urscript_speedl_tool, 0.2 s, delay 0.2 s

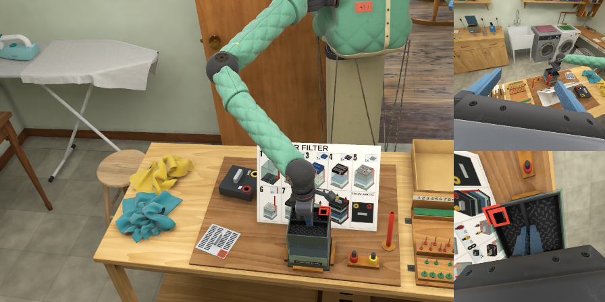R 97 1222 1052, 10 99 -2, -22 0 -98, 6. L 611 688 1330, -48 43 -76, -80 14 59, 110. Base. Camera 1394, -9 64 76, 99 14 0

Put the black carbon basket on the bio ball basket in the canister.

speedl(in_tool([-0.001, 0.001, 0.022, 0.02, 0.00, 0.00]), a=5) # right
rq_move(254) # right
speedl(in_tool([0.000, 0.001, -0.002, 0.00, 0.00, 0.00]), a=5) # left
rq_move(0) # left
set_base([0.000, 0.000, 0.00])
